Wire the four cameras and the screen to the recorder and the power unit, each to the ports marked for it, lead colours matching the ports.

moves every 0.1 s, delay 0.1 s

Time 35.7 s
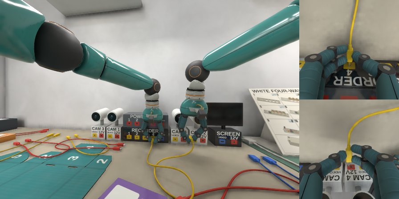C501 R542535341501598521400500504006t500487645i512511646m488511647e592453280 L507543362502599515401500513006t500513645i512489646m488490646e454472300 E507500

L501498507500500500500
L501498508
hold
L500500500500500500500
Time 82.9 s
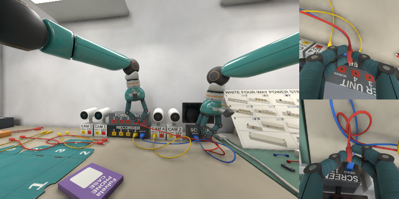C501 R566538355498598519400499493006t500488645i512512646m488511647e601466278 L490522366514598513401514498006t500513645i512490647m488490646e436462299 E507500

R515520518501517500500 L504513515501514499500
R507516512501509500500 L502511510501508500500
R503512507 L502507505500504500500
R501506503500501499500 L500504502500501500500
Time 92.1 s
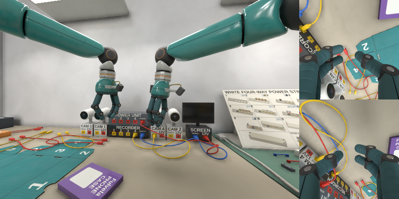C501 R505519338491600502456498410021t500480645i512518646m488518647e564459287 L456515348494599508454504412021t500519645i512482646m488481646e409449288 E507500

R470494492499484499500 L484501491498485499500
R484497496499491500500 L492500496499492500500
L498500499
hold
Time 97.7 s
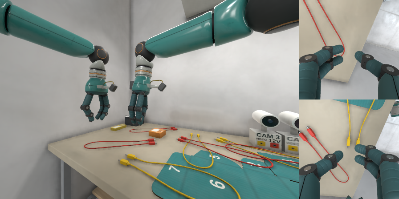C501 R494518335492600499475497403021t500480645i512518646m488518647e556459287 L451515345494600504471502404021t500519645i512482646m488481646e406449286 E507500

B500503502
hold
hold
hold
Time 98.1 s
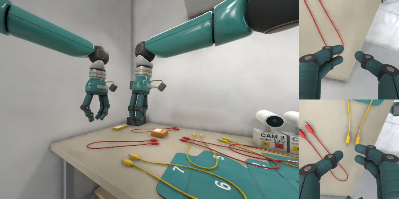C501 R494517335492600499475497403021t500480645i512518646m488518647e557459287 L451515345494600504471502404021t500519645i512482646m488481646e406449286 E507500

hold
hold
hold
R497513501500504500500
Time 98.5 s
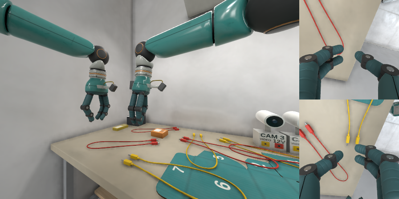C501 R494517335492600499475497403021t500480645i512518646m488518647e557459287 L451515345494600504471502404021t500519645i512482646m488481646e406449286 E507500

R495528502500508500500
R493542503500510500500
R493548503500510500500
R495545502500508500500e493522501
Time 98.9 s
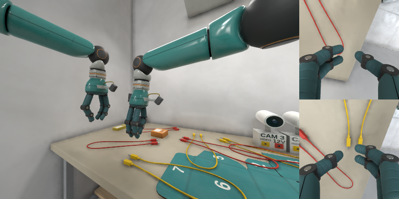C501 R492534336492600500462497408021t500480645i512518646m488518647e554469288 L451515345494600504471502404021t500519645i512482646m488481646e406449286 E507500

R497538501501505500500
R498527501501503500500
R499519501
R500512501
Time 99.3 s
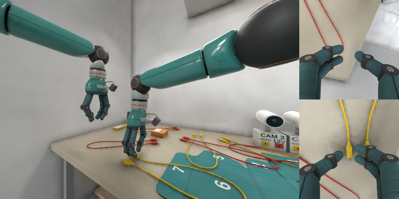C501 R491547336492600501457498410021t500480645i512518646m488518647e552475288 L451515345494600505471502404021t500519645i512482646m488481646e406449286 E507500

R500507500
hold
hold
R499501499t500504500i500496500m500495499
Rm500494499
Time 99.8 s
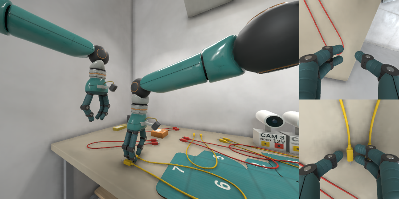C501 R491549336492600501457498410020t500481645i512518646m488517647e552476288 L451515345494600504471502404021t500519645i512482646m488481646e406449286 E507500

Rt500504500i500496500
Rt500504500i500496500m500495500
R500497500t500504500i500496500m500496500
R500491500t500504500i500496500m500496500 L501500500
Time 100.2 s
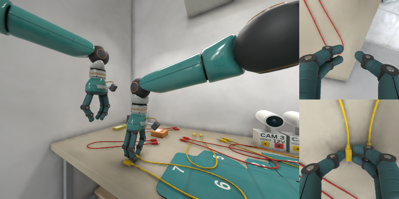C501 R490548336492600501457498410010t500485645i512513646m488512647e552476288 L451515345494600504471502404021t500519645i512482646m488481646e406449286 E507500

R502482499t500499500i500498500m500501500 L508499496500501500500
R505475496t500507497i500495498m500494498 L517499491500502500500
R515469492t500515493i500489495m500488495e523477501 L524500488500503500500
R525468487t500521489i500485493m500483492e534474499 L529500486500504500500
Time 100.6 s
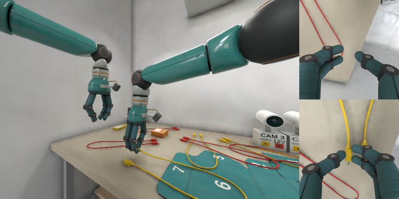C501 R494538334492600502457498410007t500487645i512512646m488511646e558469289 L457515342494600505468502405021t500519645i512482646m488481646e408448287 E507500

R532471483t500520490e542477497 L532500485500504500500
R535476480e545482494 L532499484500503500500
R538483479i500485494e545486491 L531501484500503500500
R540484479e545486488 L531499485500504500500
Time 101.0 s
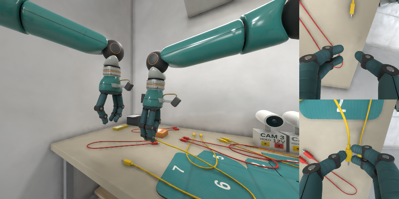C501 R509527326492600502457498410006t500487644i512511646m488510646e577461286 L471515335494600505463503407021t500519645i512482646m488481646e414447289 E507500

R540488478e544489485 L531500485500504500500
R539491478e541492484 L530500485500504500500
R532492482e533493484 L525498487500503500500
R524497486e523497488 L518501490500502500500
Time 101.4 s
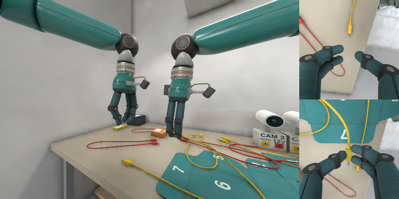C501 R526523317492600502457498410006t500487644i512511646m488510646e595457280 L484515329493600505458502409021t500519645i512482646m488481646e422446292 E507500

R513497494 L509499496
L502502499
hold
hold
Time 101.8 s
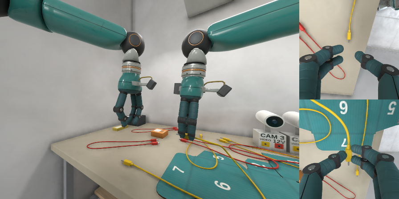C501 R529522316492600501457497410006t500487644i512511646m488510646e599456278 L487515328494600506457503410021t500519645i512482646m488481646e424446292 E507500

L500513500
L500529501
L500542502
R500500500 L501548502e505522508
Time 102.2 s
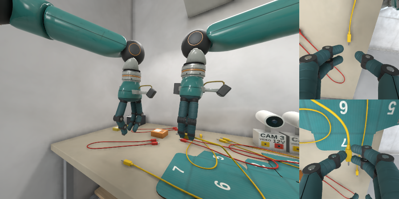C501 R529522316492600501457497410006t500487644i512511646m488510646e598456278 L487526328494600506457503410021t500519645i512482646m488481646e424452294 E507500

L501546501500501499500e506520507
L500538501
L500527500500500500500
L500520500
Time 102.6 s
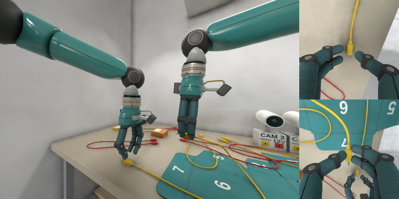C501 R529522316492600501457498410006t500487644i512511646m488510646e598456278 L487542329494600506456503410021t500519645i512482646m488481646e426458297 E507500

L500512500
L500506500
L500502500
L500501500
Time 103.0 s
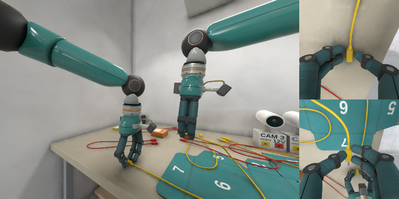C501 R529522316492600501457497410006t500487644i512511646m488510646e598456278 L487547329494600505457502410021t500519645i512482646m488481646e427462297 E507500

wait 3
L500502500
L500505500
L500500500
Li500499501
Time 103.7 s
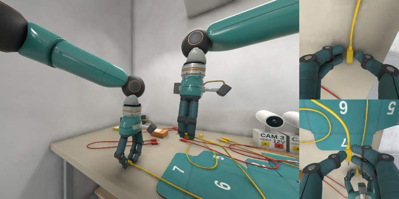C501 R529522316492600501457497410006t500487644i512511646m488510646e598456278 L487547329494600505457502410021t500519645i512482646m488481646e427462298 E507500

hold
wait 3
L499501500t500499500i500501500m500501500
L498502500t500496500i500505500m500505500
L498502500500501500500t500496500
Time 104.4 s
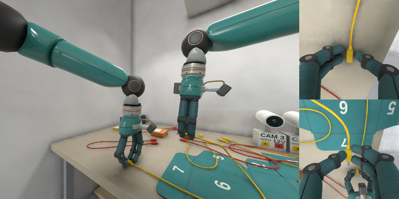C501 R529522316492600501457497410006t500487644i512511646m488510646e598456278 L487547329494600506457503410020t500519645i512482646m488481646e427462297 E507500

R500499500500501500500 L498501499t500496500m500505500
R502494499500506500500 L499497499t500496500i500504500m500505500
R504488498500513500500 L500491500t500496500i500504500m500505500
R505483497501519501500 L500482500500502500500t500501500i500505500m500505500
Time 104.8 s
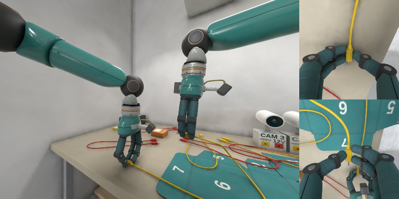C501 R530520315492600502451498413006t500487644i512511646m488510646e600455277 L486546329494600506456503410010t500514645i512487647m488487647e426461297 E507500

R506480496501523501500 L499474500500505500500t500496499i500503499m500503499
R507478496501524501500 L497463500500511501500t500488494i500508496m500508496
R507478497501524500500e505483491 L494455499500519501500t500479490i500512494m500512494e490476491
R507478497501525500500e503482491 L493451499500526501500t500479489i500514493m500514493e487475489
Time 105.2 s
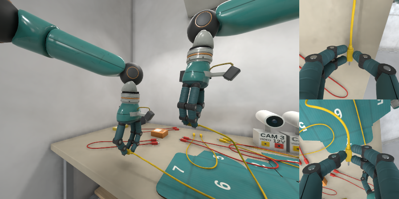C501 R533511314492599506424498435006t500487644i512511646m488510646e603448273 L485532328494600507445502417008t500514645i512489646m488489646e422453294 E507500

R506478496501525500500t500518492i500485493e503484491 L492452498500530501500t500480490i500515493m500515493e486479489
R507479496500525500500e503486492 L491456498500532501500e486482489
R507479497501524500500e502486492 L491459498501533501500
R507478497501525500500e502485491 L491460498501533501500
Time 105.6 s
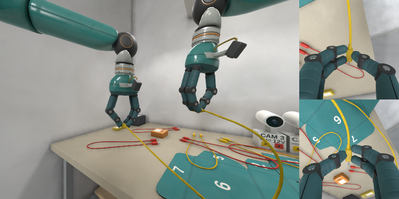C501 R535503313495599510407499464006t500487645i512511646m488510646e603443270 L482514328496599509417502445006t500512644i512489646m488489646e418446291 E507500

R506478496501525500500 L490461499501533501500
R506479496501524499500 L490464499501533501500
R506479497501524499500 L491467499501533501500
R505482498500520500500 L493473499501527501500
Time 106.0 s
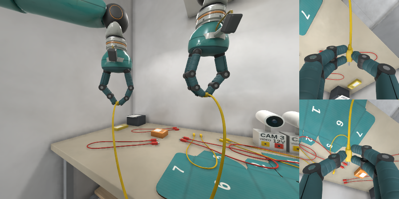C501 R539492311501599513400500506006t500487645i512511646m488510646e603436266 L478495327501599513400501499006t500512644i512489646m488489646e410441285 E507500

R504488499500514500500 L494481499501520500500
R503494500500508500500 L497490500500511500500
R501498500 L499497500
hold
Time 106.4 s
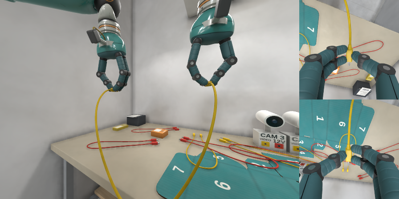C501 R540487311503599513403500524006t500487645i512511646m488510646e603434265 L476488326504599513403501524006t500512644i512489646m488489646e408440283 E507500

hold
hold
hold
hold
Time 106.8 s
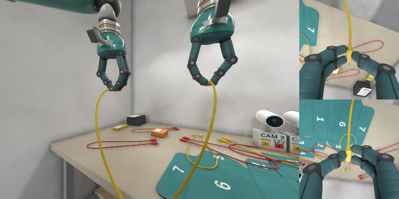C501 R540487311503599513403500524006t500487645i512511646m488510646e603434265 L476488326504599513403500523006t500512644i512489646m488489646e408440283 E507500

hold
hold
hold
hold
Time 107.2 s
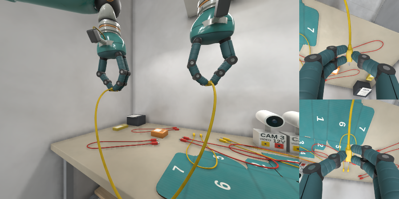C501 R540487311503599513403500524006t500487645i512511646m488510646e603434265 L476488326504599513403500523006t500512644i512489646m488489646e408440283 E507500

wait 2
B500498499
B499494498
B498490496
B498485494
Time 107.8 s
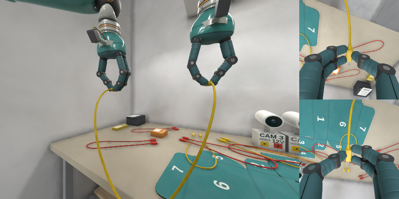C501 R540487311503599513403500524006t500487645i512511646m488510646e604434265 L476488326504599513403501523006t500512644i512489646m488489646e410440283 E507500

B497481492
B496477491
B496474490
B496471488
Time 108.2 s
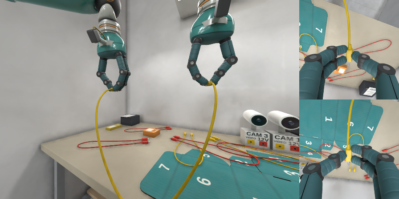C501 R540487311503599513403500524006t500487645i512511646m488510646e605434264 L476488326504599513403501523006t500512644i512489646m488489646e411440283 E507500

B495469487
B495467487
B495465486
B494463485
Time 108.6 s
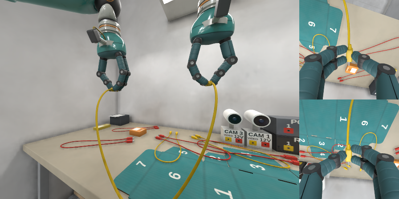C501 R540487311503599513403500524006t500487645i512511646m488510646e605434264 L476488326504599513403500523006t500512644i512489646m488489646e411440283 E507500

B494463485
B494464486
B494464486
B494465486
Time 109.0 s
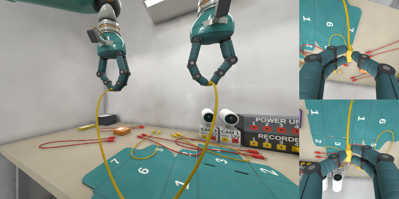C501 R540487311503599513403500524006t500487645i512511646m488510646e605434264 L476488326504599513403500523006t500512644i512489646m488489646e411440283 E507500

B495467486
B495469487
B496472489
B496475490
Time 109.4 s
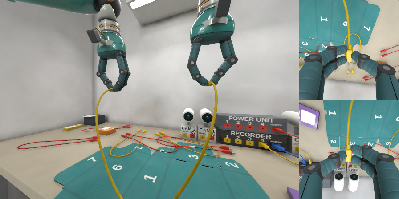C501 R540487311503599513403500524006t500487645i512511646m488510646e603434265 L476488326503599513403500523006t500512644i512489646m488489646e408440283 E507500

B497478491
B497482493
B498486495
Lt500481491 B498490496
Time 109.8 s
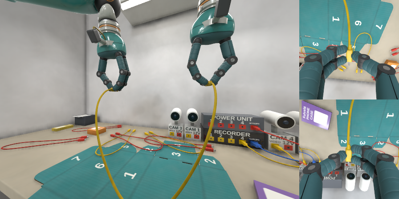C501 R540487311503599513403500524006t500487645i512511646m488510646e603434265 L476488326503599513403500523006t500512644i512489646m488489646e409440283 E507500

B499495498
B500497499
B503494497
R500500500 B506488495
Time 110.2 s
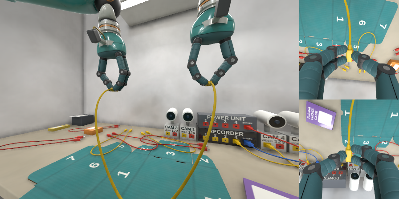C501 R540487311503599513403500524006t500487645i512511646m488510646e604434266 L476488326504599513403501523006t500512645i512489646m488489646e409440284 E507500

L503500501 B509481493
B511474490
B512470488
B513468487
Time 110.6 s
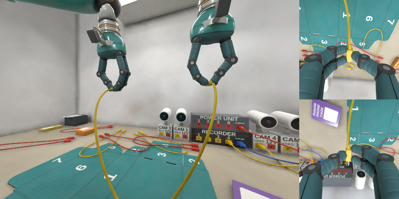C501 R540487311503599513403500524006t500487645i512511646m488510646e605434265 L476488326504599513403501523006t500512645i512489646m488489646e411440284 E507500

B514467487
B514468487
B512470488
B511474490
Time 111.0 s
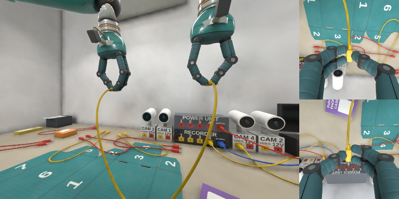C501 R540487311503599513403500524006t500487645i512511646m488510646e605434265 L476488326504599513403500523006t500512645i512489646m488489646e410440284 E507500

B509479492
B506485494
B503492497
hold
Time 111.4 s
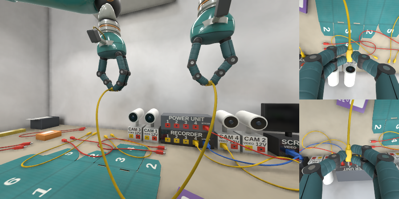C501 R540487311503599513403500524006t500487645i512511646m488510646e603434265 L476488326503599513403500523006t500512645i512489646m488489646e408440283 E507500

hold
hold
hold
hold
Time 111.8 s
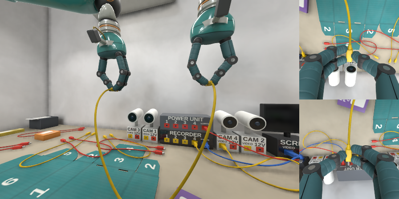C501 R540487311503599513403500524006t500487645i512511646m488510646e603434265 L476488326504599513403501523006t500512645i512489646m488489646e409440283 E507500

hold
hold
hold
hold
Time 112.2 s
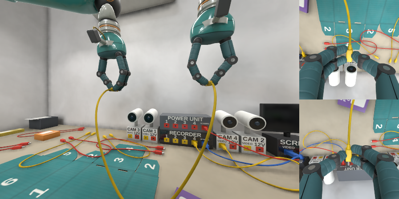C501 R540487311503599513403500524006t500487645i512511646m488510646e603434265 L476488326504599513403500523006t500512645i512489646m488489646e408440283 E507500

hold
hold
R499509509 L500510507
R499518520500499500500 L499520516501500500500
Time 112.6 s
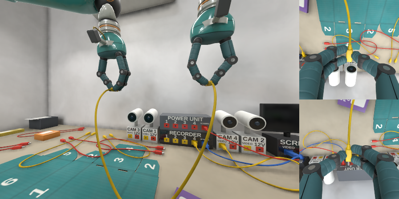C501 R540488311503599513403500524006t500487645i512511646m488510646e602435266 L476488327504599513403500523006t500512645i512489646m488489646e409441284 E507500

R499527529500498500500 L499530524
R498532533501498500500 L499535528502500499500
R499536533 L500538529
R499537532501498500500e487519516 L500538528502500500500e508517510
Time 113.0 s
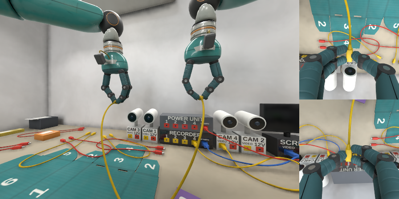C501 R540500324503599513402500522006t500487645i512511646m488510646e598443273 L475502338504599515403501523006t500512645i512489646m488489646e411449288 E507500

R499538530e487519515 L500538528502500500500e510517510
R499539529501499500500e487522515 L500538528502500499500e510520510
R500542527501499500500e488525514 L500539528502500499500e510522510
R500543524501499500500e488525512 L500539527502501500500e512522509
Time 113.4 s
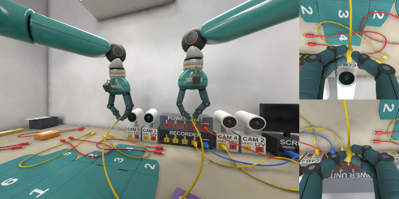C501 R539515336503599514402500520006t500487645i512511646m488510646e593450279 L475517349505598517403501523006t500512645i512489646m488489646e414455292 E507500

R501544521 L501539526502501500500e514523509
R501543518501499500500 L501538525e515523508
R502539513 L501535520501500500500e514522507
R501528510 L501526515e512516504
